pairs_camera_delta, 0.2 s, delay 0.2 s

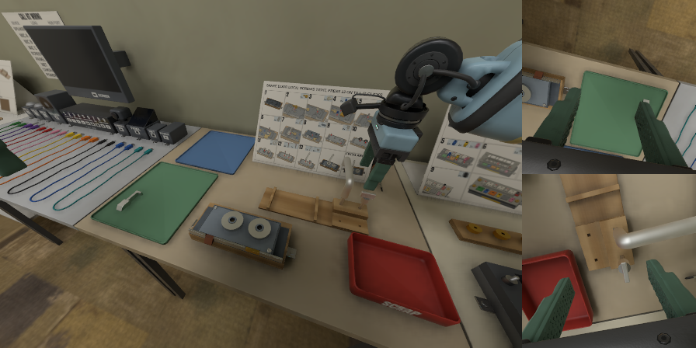R 244 -4 397, -1 76 66, 31 -62 72, 75. L -312 -18 198, 0 75 66, -96 -19 22, 56. Base. Camera 420, 0 -76 -65

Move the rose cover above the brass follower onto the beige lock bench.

R: position x=-87 y=-9 z=-28 rotation rx=-0.1 ry=-0.3 rz=-0.3 | L: position x=+0 y=+0 z=+0 | base forward=+0 left=+0 turn_left=+0.0
